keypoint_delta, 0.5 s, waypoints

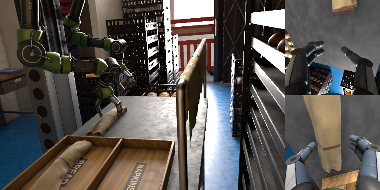R -196 419 1117, 13 99 -5, 94 -14 -31, 85, tips 0 -52 146, 12 51 147, -12 51 147. L -118 348 1350, 35 91 -21, -78 41 47, 43, tips 0 31 145, 12 -30 147, -12 -30 146. Base. Camera 470, -2 29 96, 100 8 0

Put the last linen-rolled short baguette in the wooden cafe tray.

R513528495472489510474514509t500500500i500500500m500500500 L500500500t500500500i500500500m500500500 B500500500
